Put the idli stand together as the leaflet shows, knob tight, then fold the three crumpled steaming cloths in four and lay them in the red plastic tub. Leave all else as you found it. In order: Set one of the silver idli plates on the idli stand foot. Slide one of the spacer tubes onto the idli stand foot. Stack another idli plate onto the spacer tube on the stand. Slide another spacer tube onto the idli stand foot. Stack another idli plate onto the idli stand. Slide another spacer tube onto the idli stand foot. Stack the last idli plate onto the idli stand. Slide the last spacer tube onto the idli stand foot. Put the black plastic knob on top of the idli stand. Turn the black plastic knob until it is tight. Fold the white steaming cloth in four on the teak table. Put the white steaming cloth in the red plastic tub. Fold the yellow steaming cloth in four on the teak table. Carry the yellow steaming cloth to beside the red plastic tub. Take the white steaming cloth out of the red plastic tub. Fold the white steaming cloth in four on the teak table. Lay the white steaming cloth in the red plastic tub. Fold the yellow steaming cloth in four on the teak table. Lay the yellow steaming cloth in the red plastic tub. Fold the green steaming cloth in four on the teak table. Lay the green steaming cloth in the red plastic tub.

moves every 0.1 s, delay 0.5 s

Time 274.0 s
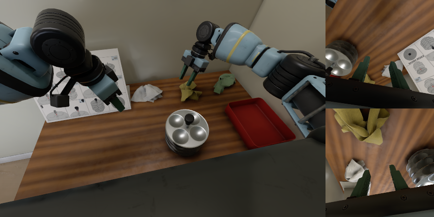C552 R524606371468592479553499415048e581553317 L465578314512598513428499569046e391544276

R487511511501506499500
R494505506e456494492
R498501502501501500503e476496495 Le499497499
Re493499498
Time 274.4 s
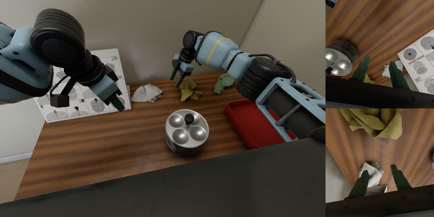C552 R512616380467593486537499407051e561556318 L465578314512598513428499569046e391544276

hold
R500502499
hold
hold
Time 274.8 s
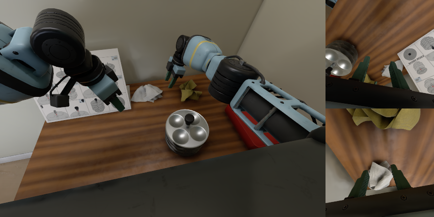C552 R507620383467594489530500404051e544554315 L465578313512598513428499569046e391543276

hold
hold
Re498499500
R501500500e493498499
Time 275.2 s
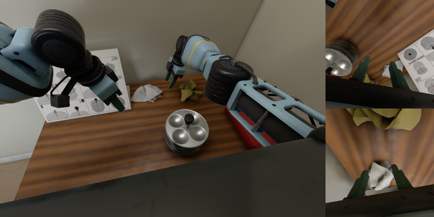C552 R507620383467594490529500404054e543554315 L465578314512598513428499569046e390543276

R502501499e491498498 B501500501
Re494499499
hold
hold
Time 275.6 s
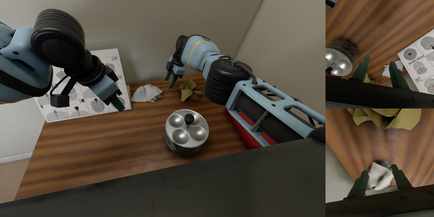C552 R507620384467594490529500404054e542554315 L465578314512598513428499569046e390543276

hold
hold
hold
R501500500
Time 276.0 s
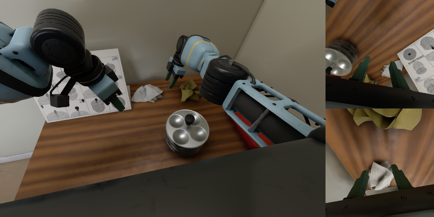C552 R508620383467594490529500404054e540553314 L465578314512598513428499569046e390543276

hold
hold
hold
hold
B502500502
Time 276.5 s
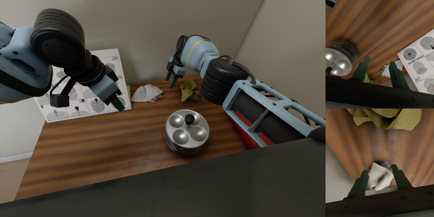C552 R508620383467594490529500404054e540553314 L465578314512598513428499569046e390543276

B503501503
R500501501 B505501505
B506501506
B507502508
B508502509
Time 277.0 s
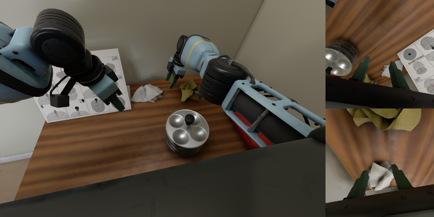C552 R508620383467594490529500404054e539553315 L465578314512598513428499569046e390543276

B509502509
B510502509
B510502510
B510502510
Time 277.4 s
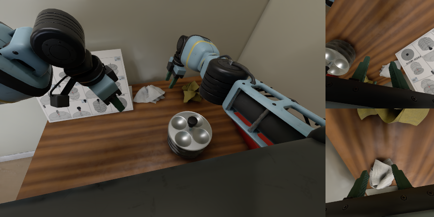C552 R508620383467594490529500404054e540553314 L465578314512598513428499569046e390543276

B509502509
B508502509
B507502508
B506502506
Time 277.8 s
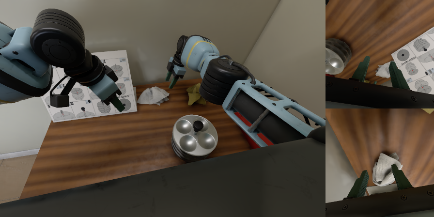C552 R508620383467594490529500404054e540553314 L465578314512598513428499569046e390543276

B505501505
B504501504
hold
hold
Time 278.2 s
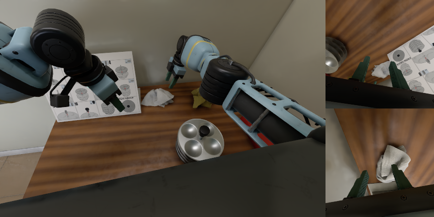C552 R508620383467594490529500404054e540553314 L465578314512598513428499569046e390543276

B501500501
B502500502
B503501503
B503501504
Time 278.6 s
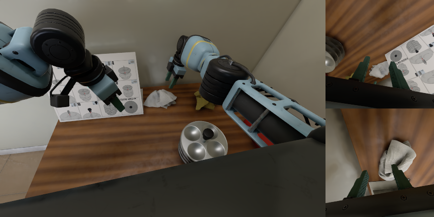C552 R508620383467594490529500404054e540553314 L465578314512598513428499569046e390543276

B504501504
B505501504
B505501505
B505501505
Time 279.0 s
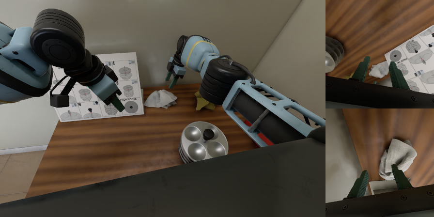C552 R508620383467594490529500404054e540553314 L465578314512598513428499569046e390543276

B504501505
B504501504
B503501503
B502500502
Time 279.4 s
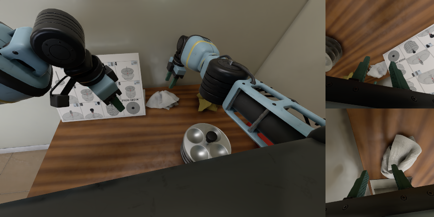C552 R508620383467594490529500404054e540553314 L465578314512598513428499569046e390543276

B502500502
hold
hold
hold
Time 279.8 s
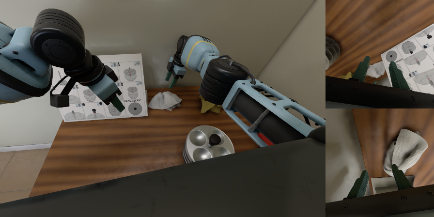C552 R508620383467594490529500404054e540553314 L465578314512598513428499569046e390543276

hold
hold
R500501500500500500500 B495499495
B489498489
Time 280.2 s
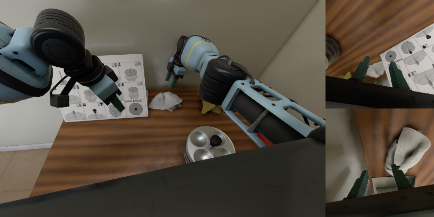C552 R508620384466594491529501404054e539553314 L465578314512598513428499569046e390543277

R507500497 B491499491
hold
hold
hold
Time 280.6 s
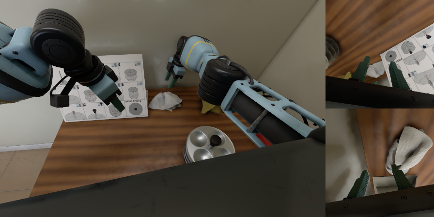C552 R506621384465593493528503404054e538553314 L465578314512598513428499569046e390543276

hold
hold
hold
R499500500
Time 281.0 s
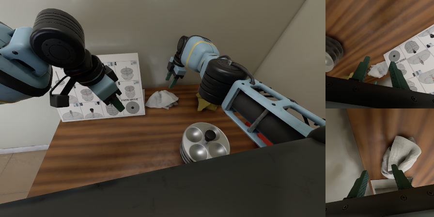C552 R508621384466594492528502404054e539553315 L465578314512598513427499569046e390543276

hold
hold
R500500500500500500500
R500500500
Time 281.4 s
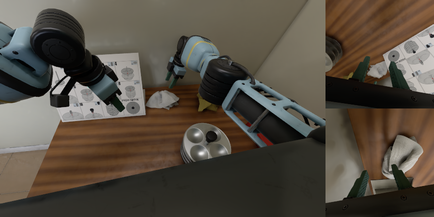C552 R508621384466594491528501404054e539553315 L465578314512598513428499569046e390543277

hold
R500500500
hold
B497500500
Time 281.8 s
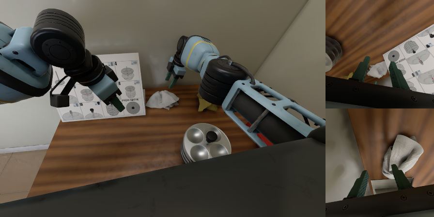C552 R508621384466594491528501404054e540553315 L465578314512598513428499569046e390543276

B489500500
B482500500
B483500500
hold
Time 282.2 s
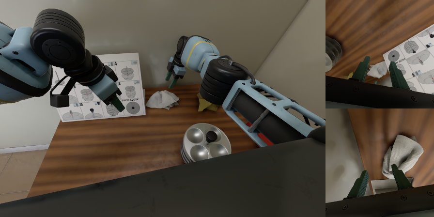C552 R508621384466594491528501404054e540553314 L465578314512598513428499569046e390543276

hold
hold
hold
hold
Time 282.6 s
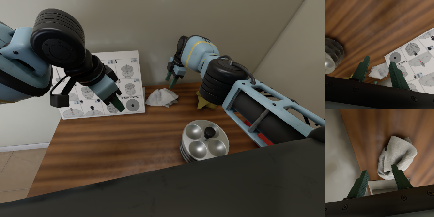C552 R508620384466594491528501404054e540553315 L465578314512598513428499569046e390543277

hold
hold
hold
hold
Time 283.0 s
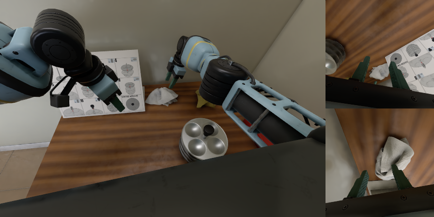C552 R508621384466594491528501404054e540553314 L465578313512598513428500569046e391543276

R501499500
R502499502500501500500
R503499504
R505500505501502500500
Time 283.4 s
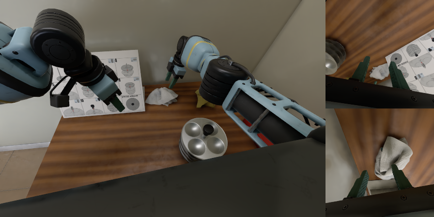C552 R508621384466594491528501404054e540553314 L465578314512598513428499569046e390543276

R507500505501502500500e513501503
R507498504500503500500e524503505
R510499504500503500500e528503505
R511500502501503500500e529503505
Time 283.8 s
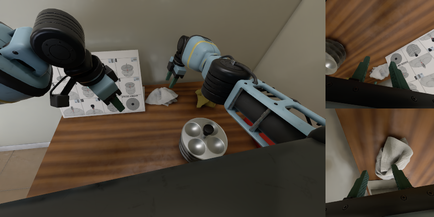C552 R509620385466594492528501404054e544554316 L465578314512598513428499569046e390543276

R511499500501504500500e533502504
R511499497500504500500e532502502
R512501494499503500500e531504501
R512499493499503500500
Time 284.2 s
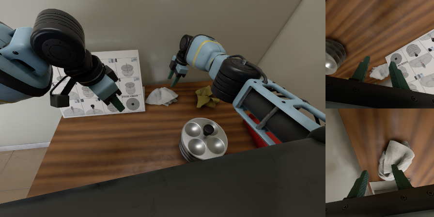C552 R512620387466594494524502403054e552555317 L465578313512598513428499569046e390543276

R512500491499503500500
R511501489499503500500
R509501488499503500500
R508501488499502500500
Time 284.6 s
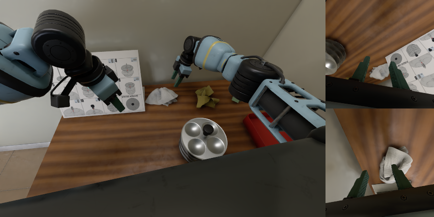C552 R517620386466594496518502402054e566556318 L465578314512598513428499569046e390543276

R507501490499501501500
R505501492499501501500
R502500495499501500500
hold
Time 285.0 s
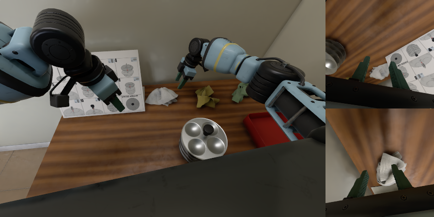C552 R522620381467594497513501401054e579557317 L465578314512598513428499569046e390543276

hold
R501500500
hold
hold
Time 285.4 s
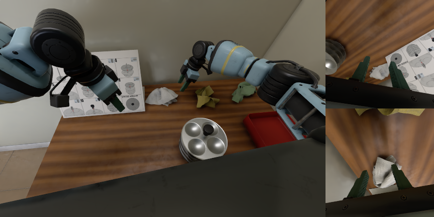C552 R524620378466594496512500401054e585557316 L465578314512598513428499569046e390543276

R499501500500498500500
R499502500500496500500
R499504500500493500500
R499505500500491500500e490499502
R498508500500489500500e487500503
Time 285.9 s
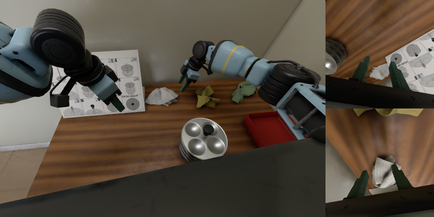C552 R525620378466594496512500401054e585557315 L465578314512598513428499569046e390543276

R498509500500488500500e485503502
R497511499500488500500e484505501
R498511499500489500500
R498514498500491500500
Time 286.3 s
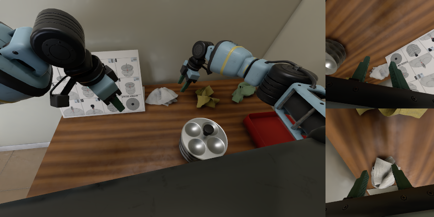C552 R524621378466594493520500402054e582558316 L465578314512598513428499569046e390543276

R498515499500493500500
R498515499501496500500
R497515499
R497513499
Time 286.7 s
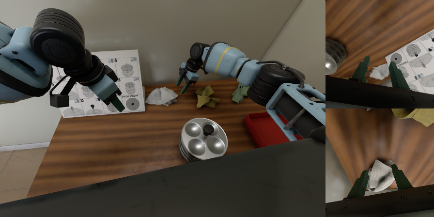C552 R523625377468594487537500407054e575559317 L465578314512598513428499569046e390543276

R498511499
R499507500500500499500
hold
R500500500
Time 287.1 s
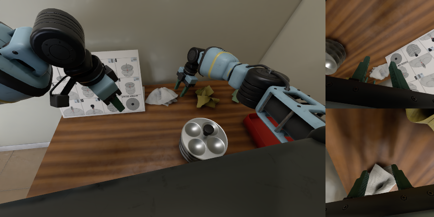C552 R522632377469594485545500411054e570563316 L465578314512598513428499569046e391543276

hold
R501500500500500500488
hold
hold
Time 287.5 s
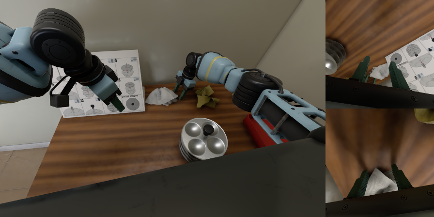C552 R521636376469594485545500411054e567564316 L465578314512598513428499569046e390543276

hold
R500500500500500500486
hold
R500500500500500500497
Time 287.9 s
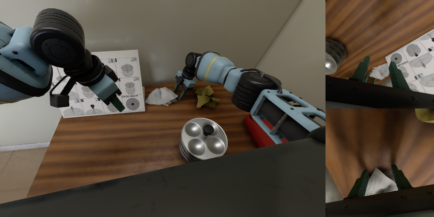C552 R522636376470594485545500411042e567564316 L465578314512598513428499569046e390543276

R500500500500500500490
R500500500500500500488
hold
R500500500500500500486
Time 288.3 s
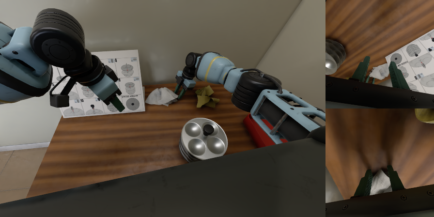C552 R522636376470594485545500411028e567564316 L465578314512598513428499569046e390543276

hold
hold
hold
hold
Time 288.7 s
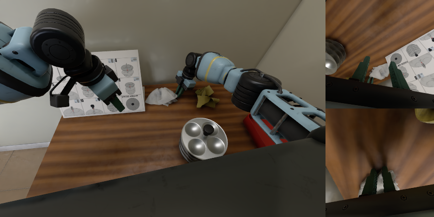C552 R522636376470594485545500411014e567564316 L465578314512598513428499569046e390543276

hold
R500492499 L495501498500502499500
R500483497 L489503497501505499500
R499475496 L484504496501507499500
R499471494 L482505495501508498500
R499469493499500501500e520484501 L481505494501510498500
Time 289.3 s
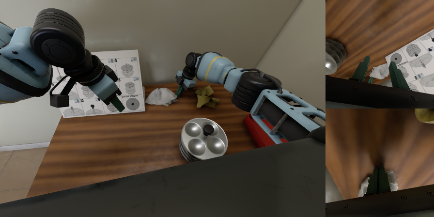C552 R522636376470594485545500411002e567564316 L465578314512598513428499569046e390543276

R498468492e518483501 L480505494501510498500
R497467490499501500500e517484499 L481505495501508498500
R496468489500503500500e517486499 L483505495501507498500
R496469488500503501500e517486498 L484505495501506498500
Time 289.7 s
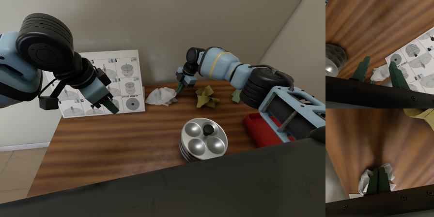C552 R521626375470594485545500411002e575560317 L459579312515598513435500576046e384545271

R495470486499503501500 L484505495501506499500
R494469485499503500500 L484504496501506499500
R493470484499503500500 L485504496501506498500
R492470484500503500500 L485503496501506498500
